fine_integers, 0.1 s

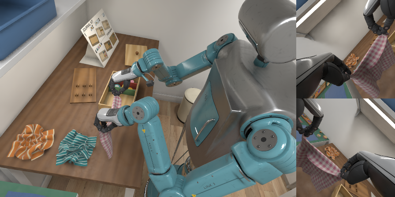R 481 -93 277, 14 2 -99, 99 10 14, 0, tips 16 45 122, 22 55 124, 4 53 123. L 484 98 272, 13 -2 -99, -97 19 -13, 0, tips 12 -45 122, 23 -53 125, 4 -51 123. Base. Camera 377 501 853, -4 -72 -70, -99 -8 14
48079,-9312,27742,20412,22645,1636,0,1582,4453,12176,2196,5496,12412,394,5266,12298,48387,9844,27180,-19391,23581,-1519,0,1231,-4472,12184,2265,-5347,12527,427,-5111,12323,0,0,0

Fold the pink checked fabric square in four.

48085,-9347,27740,20414,22636,1630,0,1761,6089,11391,2011,4177,11836,428,4903,12114,48388,9907,27149,-19380,23584,-1509,0,1741,-6292,11350,1939,-3767,11779,473,-4676,12110,-1,-1,0
